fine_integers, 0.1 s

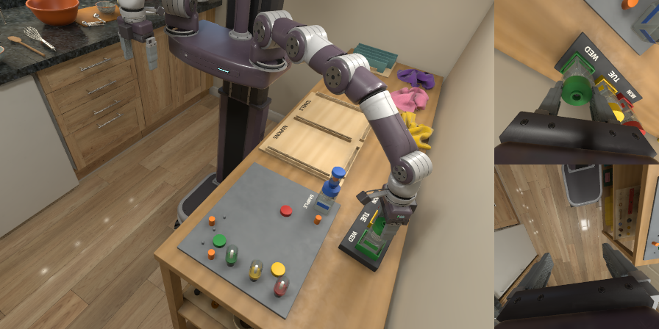R 326 -127 1196, 0 0 -100, 0 100 0, 94. L 313 730 995, -7 14 -99, -91 -42 0, 51. Base. Camera 940 590 1641, -65 -31 -69, -52 85 10
32608,-12675,119594,0,-31395,18,9400,31346,73029,99507,-25686,16474,2007,5090,0,0,0

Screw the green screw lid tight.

32602,-12675,119598,0,-31390,22,9400,31432,73160,99503,-24274,18306,1871,4594,-3,-15,1
